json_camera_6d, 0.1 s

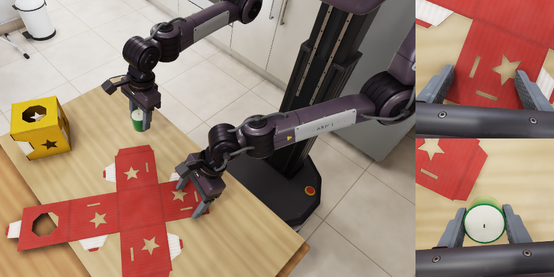R -190 -52 851, -17 69 70, -70 -58 41, 45. L -49 156 777, -41 70 58, -49 -71 51, 80. Base. Camera 1495, 5 -61 -79
{"right": {"position": [-0.190, -0.052, 0.851], "rotation": [-0.691, 0.424, -0.585, -0.703, -0.583, 0.408], "gripper": 0.045}, "left": {"position": [-0.049, 0.156, 0.777], "rotation": [-0.772, 0.077, -0.631, -0.489, -0.706, 0.513], "gripper": 0.080}, "base": [0.000, 0.000, 0.000]}

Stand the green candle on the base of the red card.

{"right": {"position": [-0.189, -0.052, 0.851], "rotation": [-0.692, 0.423, -0.585, -0.702, -0.584, 0.408], "gripper": 0.042}, "left": {"position": [-0.003, 0.159, 0.782], "rotation": [-0.839, 0.126, -0.530, -0.443, -0.724, 0.529], "gripper": 0.080}, "base": [0.000, 0.000, 0.000]}
